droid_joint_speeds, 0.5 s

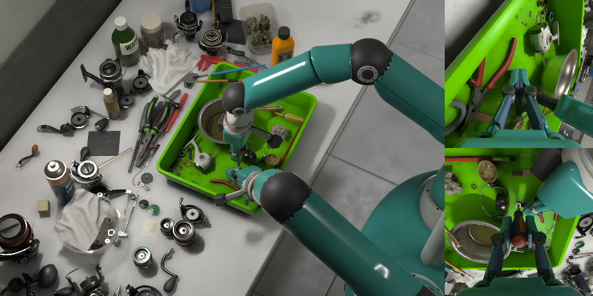R joints -19 55 76 -23 58 28, 566 -37 98, 1 0 -100, -7 100 0, 21. L joints -15 58 116 10 -38 -131, 572 -12 23, 68 -31 -66, 50 -46 73, 0. Torso joints 491. Camera 132 734 1658, 26 -42 -87, -87 -49 -3

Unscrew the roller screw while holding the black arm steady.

[0.00, -0.01, 0.02, 0.00, 0.00, -2.04, 1.00, 0.00, 0.00, 0.00, 0.00, 0.00, 0.00, 1.00, 0.000]
